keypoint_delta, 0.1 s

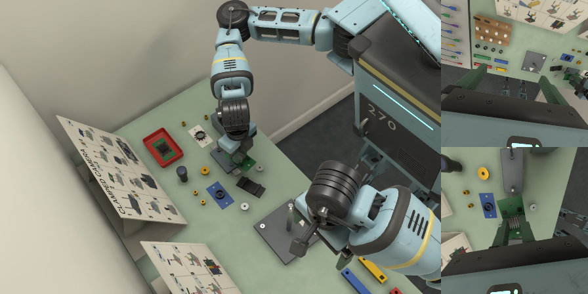R -42 1072 681, 0 100 -1, 69 1 72, 23. L 120 802 305, 0 100 0, -58 0 81, 110. Base. Camera 1208, -8 83 55, 100 9 0

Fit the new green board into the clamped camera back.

R474491535506500512493499492 L500500500 B500500500
